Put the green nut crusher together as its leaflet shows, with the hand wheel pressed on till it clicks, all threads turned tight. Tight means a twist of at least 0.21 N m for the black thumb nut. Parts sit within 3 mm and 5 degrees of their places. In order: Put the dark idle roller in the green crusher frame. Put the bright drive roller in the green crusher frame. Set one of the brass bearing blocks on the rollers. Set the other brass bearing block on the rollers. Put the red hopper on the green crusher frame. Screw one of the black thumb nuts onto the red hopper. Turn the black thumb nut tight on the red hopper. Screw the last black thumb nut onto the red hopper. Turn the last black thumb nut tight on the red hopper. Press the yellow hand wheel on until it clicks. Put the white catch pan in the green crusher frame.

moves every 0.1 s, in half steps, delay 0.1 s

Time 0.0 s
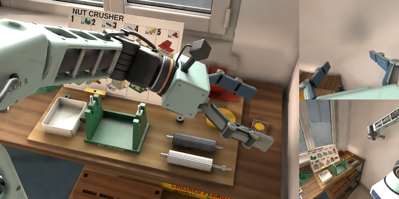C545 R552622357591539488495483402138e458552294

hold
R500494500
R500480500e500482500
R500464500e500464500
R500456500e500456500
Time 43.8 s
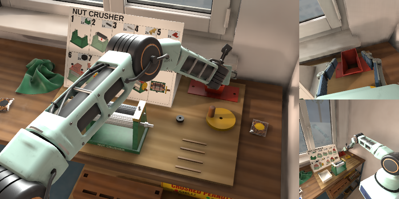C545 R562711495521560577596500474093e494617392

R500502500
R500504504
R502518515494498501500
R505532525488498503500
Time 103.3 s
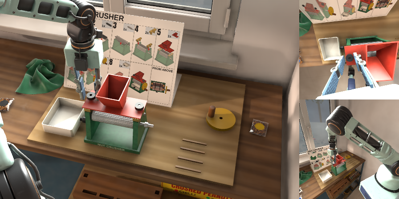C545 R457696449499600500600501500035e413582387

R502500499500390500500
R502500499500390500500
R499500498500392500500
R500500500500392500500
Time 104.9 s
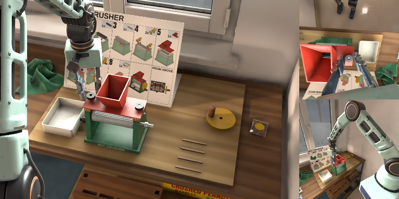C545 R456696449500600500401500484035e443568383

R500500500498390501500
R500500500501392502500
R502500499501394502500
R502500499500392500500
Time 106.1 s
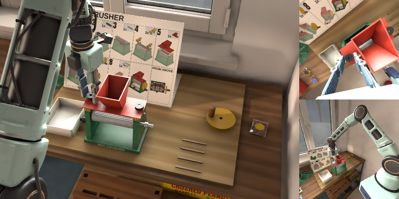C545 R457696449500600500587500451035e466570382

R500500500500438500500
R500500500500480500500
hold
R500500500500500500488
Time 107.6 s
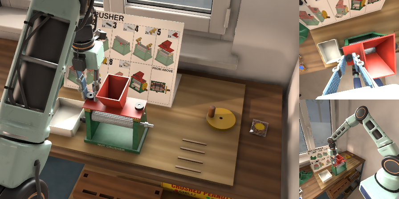C545 R457696449500600500590500456026e466570382

R500500500500608500500
R500500500499608498500
R500500500499610498500e454494504
R500500500499608498500
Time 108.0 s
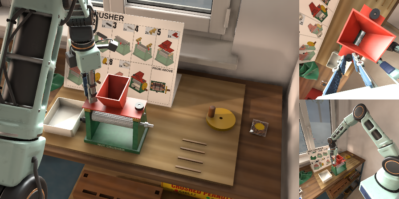C545 R456696449499600500539500408026e461569382

R502500499499606498500
R501500497499608498500
R501500497500610500500
R501500497500610500500
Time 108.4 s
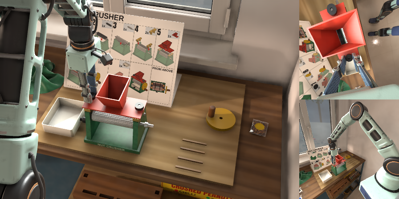C545 R457696449500600500459500409026e452568383

R501500497497608499500
R501500497497608499500
R499500498498608501500e458504504
R499500498500610500500
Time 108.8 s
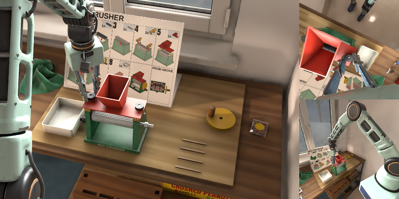C545 R457696450500600500405500468026e445568383

R498498497499608498500
R498498497499608498500
R499498498498610501500
R499498498498608501500
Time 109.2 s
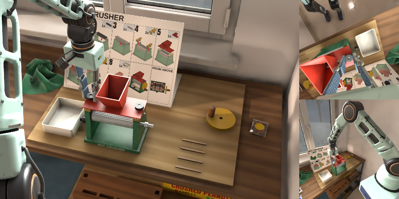C545 R457696449500600500417500556025e435570384

R497498499500608500500
R497498499500606500500e457514502
R497498499500608500500
R497498499499608498500
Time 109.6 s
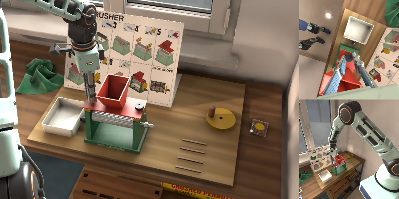C545 R457696449499600500475500597025e429573385

R497498499497608499500
R497498499500608500500
R497498499500606500500
R496498500500608500500
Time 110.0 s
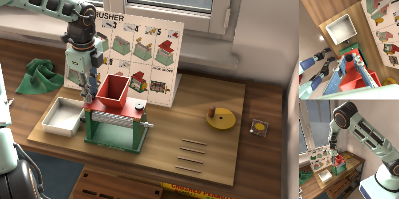C545 R457696449500600500554500584025e421576386

R497498502500608500500e464526503
R497498502500606500500
R497498502500606500500
R498498501500600500500
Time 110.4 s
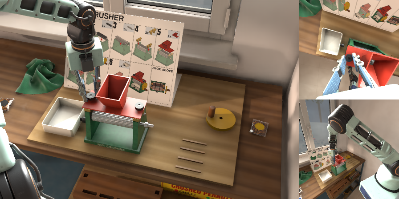C545 R457696449500600500598500518025e414582386

R498498501500568500500
R498498501500528500510
R498498501500508500509
hold
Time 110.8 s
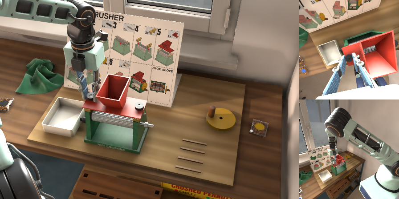C545 R457696449500600500595500468027e410585387

hold
R502500499500492500500
R500500500500454500500e507494500
R500500500500414500500
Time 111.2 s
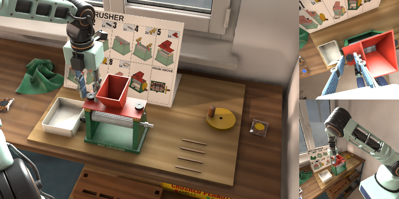C545 R457696449500600500595500469035e410584387

R500502500500394500500
R502500499500392500500
R500500500500390500500
R500500500500390500500e531480498
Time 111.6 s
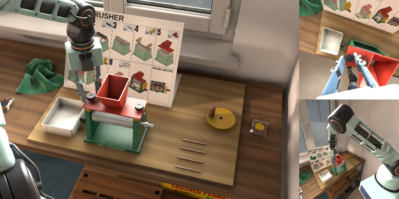C545 R457696449500600500587500549034e418579386

R500498500500390500500
R500500500500390500500
R500500500500392500500
R500500500500394500500
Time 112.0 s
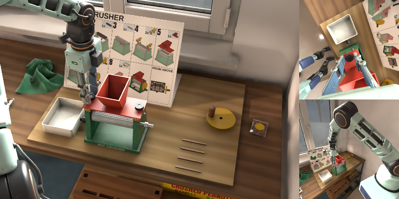C545 R457696449500600500532500595034e423575385

R500500500501392502500e533486497
R502498499499392503500
R502500499500394500500
R500500500500392500500
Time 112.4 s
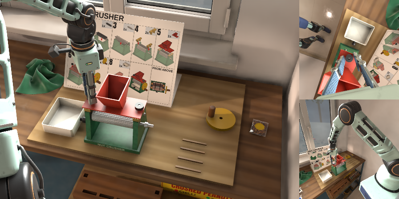C545 R457696449500600500444500583034e433571384

R499500498500390500500
R500500500500392500500
R500500500500394500500
R500500500500392500500
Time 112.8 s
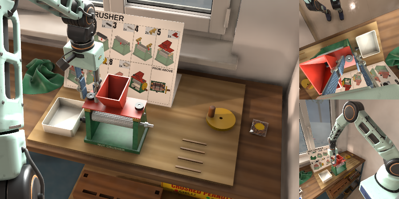C545 R457696449500600500403500525034e439570384

R500500500500392500500
R500500500500390500500e532496499
R500500500500392500500
R500500500500392500500
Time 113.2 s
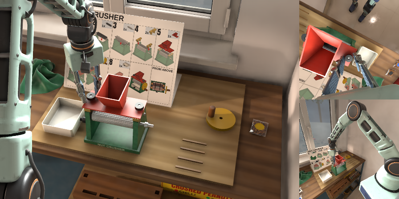C545 R457696449500600500416500446034e446568383

R502500499498390501500
R502500499498392501500
R500500500501390502500
R500500500501392502500e530502496
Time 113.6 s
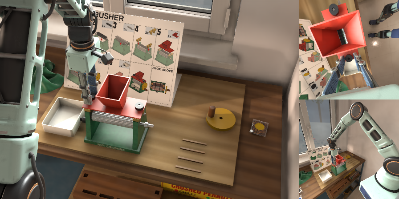C545 R457696449500600500493500400034e457568383

R500500500500392500500
R498502501500392500500
R500502500500392500500
R502500499498390501500
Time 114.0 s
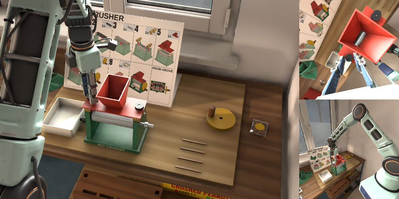C545 R456696449500600500560500420034e462569382

R499500498498394501500
R500500500501400502500
R500500500501438502500
R500500500500478500500
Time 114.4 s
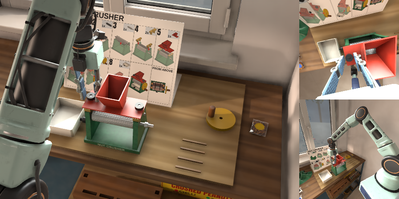C545 R457696449500600500599500488035e470571382

hold
R500500500500500500488
hold
hold
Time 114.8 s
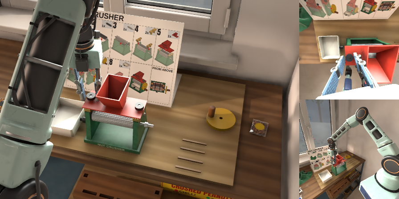C545 R456696449500600500600500498033e471572382

hold
hold
R500500500500502500495
hold
hold
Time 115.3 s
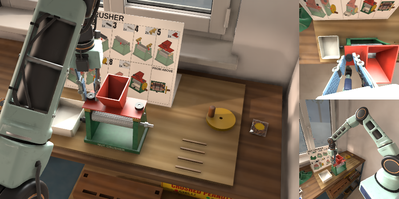C545 R457696449500600500600500498027e471572381

R500500500500544500500
R500500500500590500500
R500500500500606500500e457488502
R500500500500608500500
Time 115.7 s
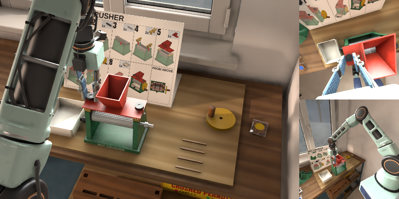C545 R457696449499600500590501456027e466570382

R500500500499610498500
R500500500499608498500
R500500500499608498500
R502500499499606498500
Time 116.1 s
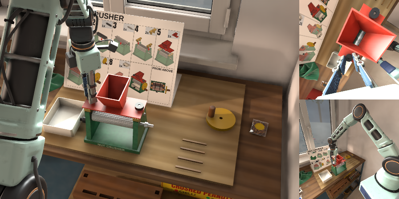C545 R456696449499600500528501404027e458569382

R502500499499608498500
R502498499499608498500
R501498497497608499500
R501498497497608499500
